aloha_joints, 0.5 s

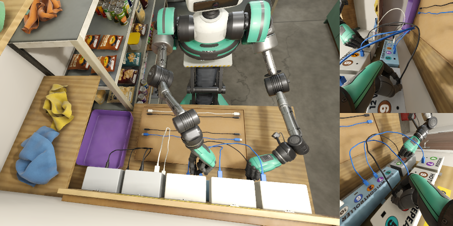R joints 90 2 -40 48 47 -84 -78, 698 -49 367, 65 -32 -69, 3 92 -40, 0, tips 15 37 124, 17 57 125, 7 45 63, -10 43 56, -22 42 51. L joints 54 22 -15 64 77 -68 -98, 691 177 207, 66 -19 -72, 2 97 -24, 0, tips 16 -35 124, 17 -56 126, 7 -45 63, -10 -43 56, -22 -41 51. Torso joints 296. Base. Camera 770 -41 1034, -40 -16 -90, -9 99 -14
[0.948, 0.376, -0.258, 1.112, 1.336, -1.190, -1.716, 0.00, 0.016, -0.035, 0.124, 0.017, -0.056, 0.126, 0.007, -0.045, 0.063, -0.010, -0.043, 0.056, -0.022, -0.041, 0.051, 1.572, 0.037, -0.697, 0.837, 0.816, -1.462, -1.364, 0.00, 0.015, 0.037, 0.124, 0.017, 0.057, 0.125, 0.007, 0.045, 0.063, -0.010, 0.043, 0.056, -0.022, 0.042, 0.051, 0.296, 0.000, 0.000, 0.000]

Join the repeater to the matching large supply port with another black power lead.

[0.964, 0.367, -0.261, 1.079, 1.337, -1.186, -1.734, 0.00, 0.016, -0.054, 0.117, 0.019, -0.037, 0.118, 0.007, -0.045, 0.063, -0.010, -0.043, 0.056, -0.021, -0.041, 0.052, 1.589, 0.020, -0.696, 0.779, 0.817, -1.437, -1.389, 0.00, 0.015, 0.057, 0.116, 0.020, 0.037, 0.117, 0.007, 0.045, 0.064, -0.010, 0.043, 0.055, -0.022, 0.042, 0.051, 0.296, 0.000, 0.000, 0.000]
